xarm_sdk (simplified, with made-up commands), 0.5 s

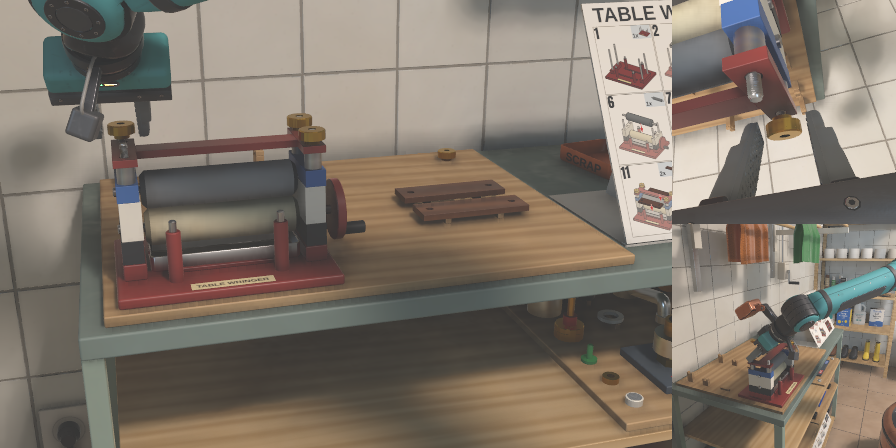R 792 497 934, 69 -12 -71, 17 99 0, 36. Camera -106 592 1149, 88 -32 -35, -35 -94 -1
arm.set_servo_cartesian([791.9, 497.1, 933.6, -179.9, 44.5, 170.3])
arm.set_gripper_position(279)

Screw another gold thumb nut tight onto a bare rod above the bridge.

arm.set_servo_cartesian([796.8, 495.8, 931.0, -180.2, 23.6, 169.9])
